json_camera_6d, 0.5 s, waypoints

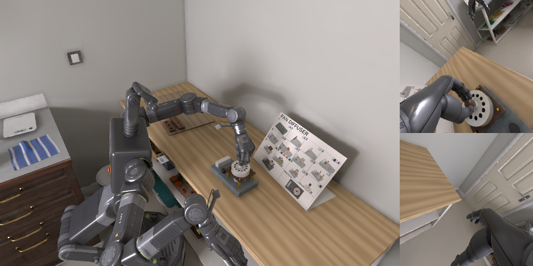R 88 404 887, 1 81 59, 87 28 -40, 96, tips 15 -12 123, 21 106 124, 4 106 125, -13 107 122, -28 104 102. L 198 133 1299, 1 81 59, -37 -55 75, 13, tips 15 -32 124, 24 -59 125, 6 -62 126, -10 -42 56, -22 -42 51. Base. Camera 1033, -1 -81 -59
{"right": {"position": [0.088, 0.404, 0.887], "rotation": [0.492, -0.518, 0.699, 0.870, 0.284, -0.402], "gripper": 0.096, "thumb": [0.015, -0.012, 0.123], "index": [0.021, 0.106, 0.124], "middle": [0.004, 0.106, 0.125], "ring": [-0.013, 0.107, 0.122], "little": [-0.028, 0.104, 0.102]}, "left": {"position": [0.198, 0.133, 1.299], "rotation": [-0.927, 0.227, -0.297, -0.374, -0.547, 0.749], "gripper": 0.013, "thumb": [0.015, -0.032, 0.124], "index": [0.024, -0.059, 0.125], "middle": [0.006, -0.062, 0.126], "ring": [-0.010, -0.042, 0.056], "little": [-0.022, -0.042, 0.051]}, "base": [0.000, 0.000, 0.000]}

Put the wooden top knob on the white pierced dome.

{"right": {"position": [0.088, 0.404, 0.887], "rotation": [0.492, -0.519, 0.699, 0.870, 0.284, -0.402], "gripper": 0.096, "thumb": [0.015, -0.012, 0.123], "index": [0.021, 0.106, 0.124], "middle": [0.004, 0.106, 0.125], "ring": [-0.013, 0.107, 0.122], "little": [-0.028, 0.104, 0.102]}, "left": {"position": [0.198, 0.134, 1.301], "rotation": [-0.927, 0.227, -0.297, -0.374, -0.546, 0.749], "gripper": 0.012, "thumb": [0.015, -0.031, 0.124], "index": [0.024, -0.059, 0.125], "middle": [0.006, -0.062, 0.126], "ring": [-0.010, -0.042, 0.056], "little": [-0.021, -0.042, 0.051]}, "base": [0.000, 0.000, 0.000]}
